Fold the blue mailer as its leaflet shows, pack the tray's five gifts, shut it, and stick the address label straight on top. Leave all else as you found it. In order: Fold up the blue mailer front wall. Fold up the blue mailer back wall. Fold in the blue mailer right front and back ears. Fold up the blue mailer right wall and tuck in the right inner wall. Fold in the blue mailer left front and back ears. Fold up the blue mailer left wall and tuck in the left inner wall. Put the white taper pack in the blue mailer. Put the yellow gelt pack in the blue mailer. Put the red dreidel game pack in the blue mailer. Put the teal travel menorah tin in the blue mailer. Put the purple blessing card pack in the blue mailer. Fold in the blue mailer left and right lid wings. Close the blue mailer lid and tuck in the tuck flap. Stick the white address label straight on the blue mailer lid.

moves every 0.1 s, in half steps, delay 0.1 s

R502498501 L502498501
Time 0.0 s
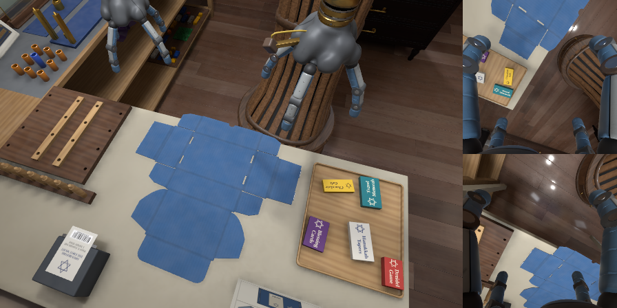C561 R424637423500600500584500446195t500390679i609500679m500609679r391500679e407582525 L541613352500600500415500553196t500610679i610500679m500390679r390500679e644546337

L502500501
hold
Re500498496 Le498500499
Re502496496 Le498496499
R504500502
Re502494496 Le496496498
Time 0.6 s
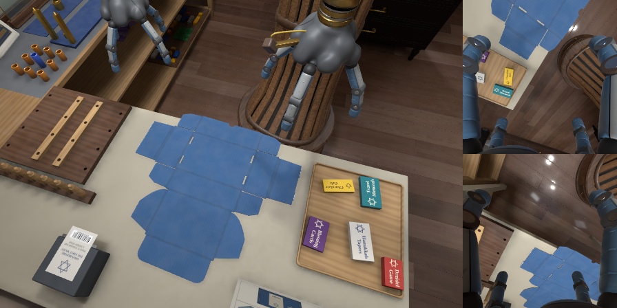C561 R424637423500600500584500446195t500390679i609500679m500609679r391500679e407582525 L541613352500600500415500553196t500610679i610500679m500390679r390500679e644545337

R502500501e502490496 Le496494498
Re504488497 Le497492496
Re504490497 Le499494497
Re504486497 Le498490499
Re504488497 L504500502e498490499
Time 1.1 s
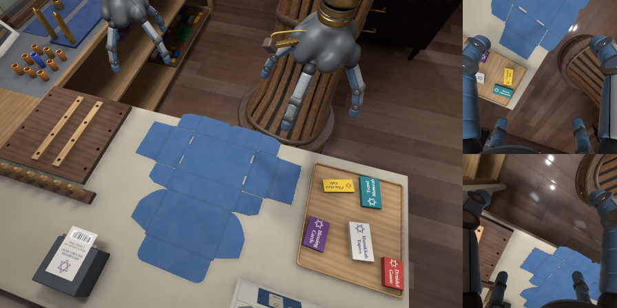C561 R424638423500600500584500446195t500390679i609500679m500609679r391500679e408579525 L541613352500600500415500553196t500610679i610500679m500390679r390500679e644543337

Re504486497 Le496488498
Re505486498 Le496488498
Re505482498 Le496486498
Re506482497 Le496486498
Re506482497 Le496486498
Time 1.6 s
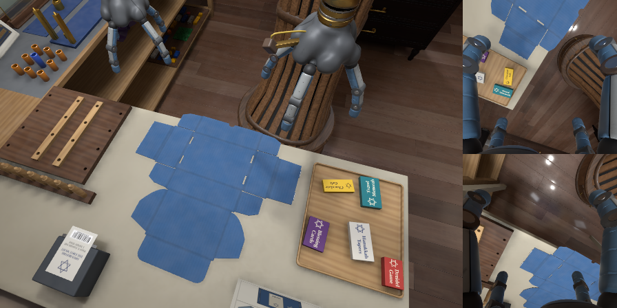C561 R424638423500600500584500446195t500390679i609500679m500609679r391500679e409575526 L541613352500600500415500553196t500610679i610500679m500390679r390500679e644538336

Re506480497 Le496486498
Re506480497 Le496484498
Re506480497 Le496484500
Re506480497 Le497486501
Re506480497 Le497484501
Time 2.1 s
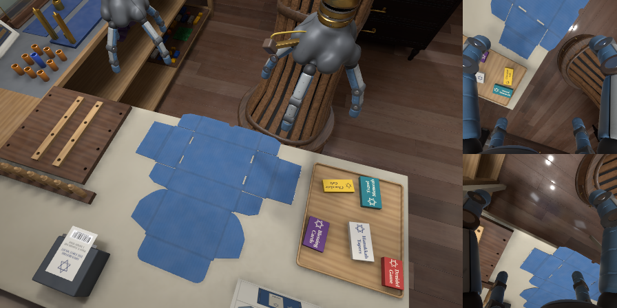C561 R424638423500600500584500446195t500390679i609500679m500609679r391500679e411569526 L541613352500600500415500553196t500610679i610500679m500390679r390500679e644534336

Re507480495 Le496484500
Re507480495 Le496484500
Re507480495 Le496484500
Re507480495 Le497486501
Re507478495 Le496486503
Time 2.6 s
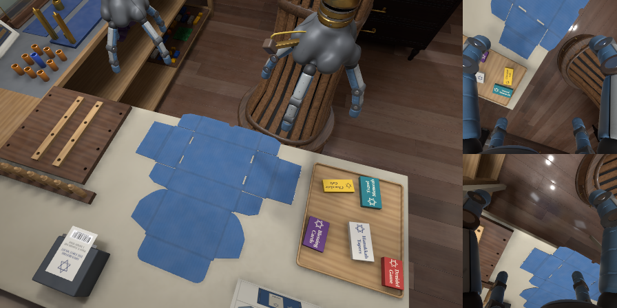C561 R424638423500600500584500446195t500390679i609500679m500609679r391500679e413563527 L541613352500600500415500553196t500610679i610500679m500390679r390500679e643529336

Re507476495 Le495484502
Re508478493 Le495482502
Re508478493 Le495482502
Re508478493 Le495484502
Re508478493 Le496484503
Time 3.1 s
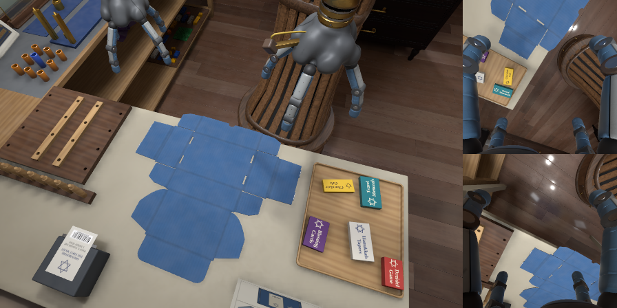C561 R424638423500600500584500446195t500390679i609500679m500609679r391500679e416557526 L541613352500600500415500553196t500610679i610500679m500390679r390500679e643524337

Re508476493 Le496484503
Re507476492 Le494482503
Re507478492 Le494484503
R502496501e507482492 Le496488503
Re507486492 Le496490503
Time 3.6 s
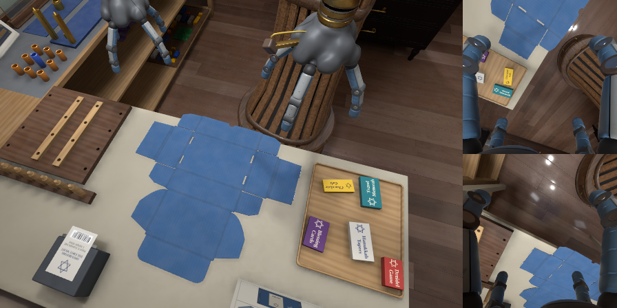C561 R424638423500600500584500446195t500390679i609500679m500609679r391500679e418550526 L541613352500600500415500553196t500610679i610500679m500390679r390500679e642519338

Re505488491 L503496499e496490503
Re504488493 Le496490503
hold
Re502492492 L503498504e495494502
hold
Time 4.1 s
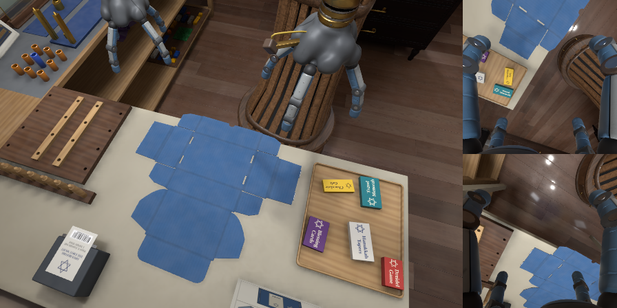C561 R424638423500600500584500446195t500390679i609500679m500609679r391500679e419547525 L541613352500600500415500553196t500610679i610500679m500390679r390500679e641516339

Re501492494 L502496501e496496500
hold
hold
hold
hold
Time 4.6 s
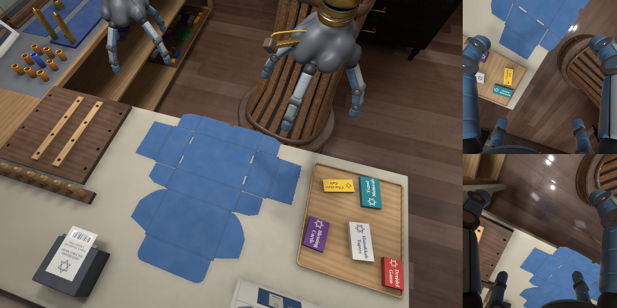C561 R424638423500600500584500446195t500390679i609500679m500609679r391500679e420545525 L541613352500600500415500553196t500610679i610500679m500390679r390500679e641515339

B501499501
B506495505
B513488511
R498500499 B522480518
B529473524
B535468528
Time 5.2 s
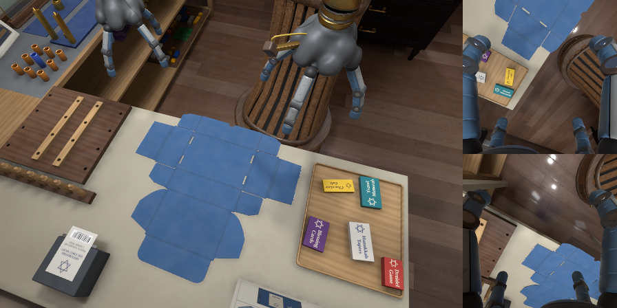C561 R420637416500600500586500449195t500390679i609500679m500609679r391500679e412545517 L540613349499600500414499550196t500610679i610500679m500390679r390500679e639515339

B540465531
B543463534
B542463535
B541464534
B538467531
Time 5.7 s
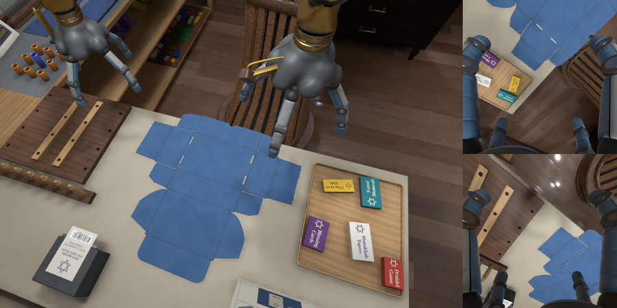C561 R402638388500600500592500460195t500390679i609500679m500609679r391500679e382545488 L528613336500600500408500540196t500610679i610500679m500390679r390500679e630515339

B533471527
B526476522
B519482516
B511490509
hold
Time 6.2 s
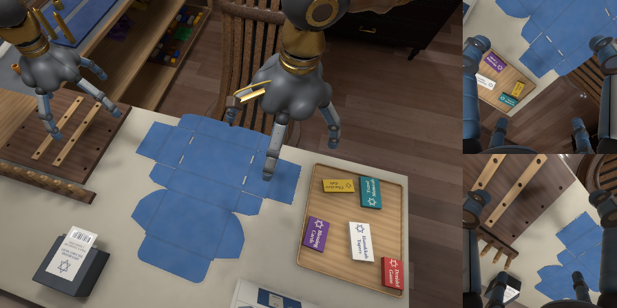C561 R391638365500600500595500469195t500390679i609500679m500609679r391500679e362545463 L522613326500600500405500531196t500610679i610500679m500390679r390500679e624515338

hold
hold
hold
hold
hold
